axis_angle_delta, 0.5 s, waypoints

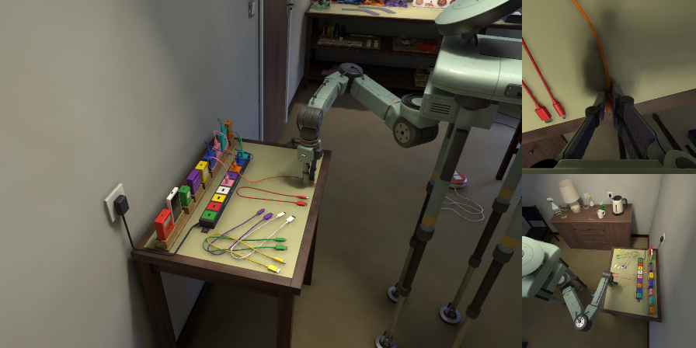R 542 161 25, -3 1 -100, -13 -99 -1, 10. Base. Camera 200 1275 872, 35 -73 -58, -90 -43 0

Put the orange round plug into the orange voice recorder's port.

position: 5.6 -2.6 7.5; rotation: 0.02 -0.99 0.15 17.0; gripper: 0.0
base: 0.0 0.0 0.0
